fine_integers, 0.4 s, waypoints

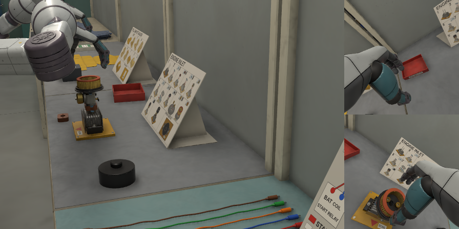R 593 -81 268, 0 -1 -100, 100 -3 0, 106, tips 21 -5 153, 33 121 155, 9 121 155. L 608 361 314, 0 0 -100, -100 0 0, 70, tips 21 -13 153, 34 -103 155, 9 -103 154. Base. Camera 382 -1827 628, 28 91 -31, 95 -31 -3
59269,-8113,26844,22539,21785,-8,10611,2090,-533,15307,3348,12103,15476,894,12134,15463,60769,36094,31374,-22219,22201,63,6997,2137,-1259,15336,3363,-10289,15466,884,-10303,15421,0,0,0

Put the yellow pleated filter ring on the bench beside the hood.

59017,-8284,22297,22535,21818,52,10595,2089,-333,15307,3348,12003,15476,894,12035,15463,60747,35993,31418,-22215,22201,51,7046,2154,-1213,15342,3360,-10296,15477,880,-10290,15434,10,-16,0
